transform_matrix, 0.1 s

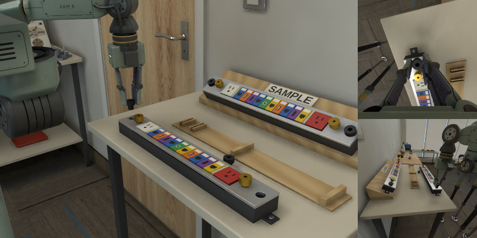R 510 98 92, 1 1 -100, 98 -21 0, 22. Base. Camera 51 -738 438, 55 73 -40, 80 -61 -2
matrix: 0.207 0.978 0.006 0.510 0.978 -0.207 0.006 0.098 0.007 0.005 -1.000 0.092; gripper: 0.022
base: 0.000 0.000 0.000

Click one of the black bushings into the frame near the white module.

matrix: 0.016 1.000 0.005 0.502 1.000 -0.016 -0.005 0.082 -0.005 0.005 -1.000 0.085; gripper: 0.012
